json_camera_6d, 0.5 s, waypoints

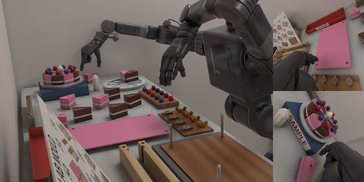R -234 -124 1909, -8 88 47, -80 23 -56, 59, tips 15 -3 124, 15 97 125, 6 44 74, -10 40 66, -21 39 60. L 126 -46 1290, 7 96 28, 67 -25 70, 96, tips 15 12 123, 21 -106 124, 4 -106 125, -13 -107 122, -28 -104 102. Base. Camera 1337, -7 -96 -28
{"right": {"position": [-0.234, -0.124, 1.909], "rotation": [0.597, 0.422, -0.682, -0.798, 0.226, -0.559], "gripper": 0.059, "thumb": [0.015, -0.003, 0.124], "index": [0.015, 0.097, 0.125], "middle": [0.006, 0.044, 0.074], "ring": [-0.010, 0.040, 0.066], "little": [-0.021, 0.039, 0.060]}, "left": {"position": [0.126, -0.046, 1.290], "rotation": [-0.742, -0.134, 0.656, 0.666, -0.251, 0.702], "gripper": 0.096, "thumb": [0.015, 0.012, 0.123], "index": [0.021, -0.106, 0.124], "middle": [0.004, -0.106, 0.125], "ring": [-0.013, -0.107, 0.122], "little": [-0.028, -0.104, 0.102]}, "base": [0.000, 0.000, 0.000]}

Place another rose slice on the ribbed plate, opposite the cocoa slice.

{"right": {"position": [-0.233, -0.096, 1.917], "rotation": [0.598, 0.422, -0.682, -0.798, 0.227, -0.559], "gripper": 0.050, "thumb": [0.015, 0.001, 0.125], "index": [0.015, 0.093, 0.126], "middle": [0.006, 0.044, 0.074], "ring": [-0.010, 0.041, 0.066], "little": [-0.021, 0.039, 0.060]}, "left": {"position": [0.126, -0.046, 1.290], "rotation": [-0.742, -0.135, 0.656, 0.666, -0.252, 0.702], "gripper": 0.096, "thumb": [0.015, 0.012, 0.123], "index": [0.021, -0.106, 0.124], "middle": [0.004, -0.106, 0.125], "ring": [-0.013, -0.107, 0.122], "little": [-0.028, -0.104, 0.102]}, "base": [0.000, 0.000, 0.000]}
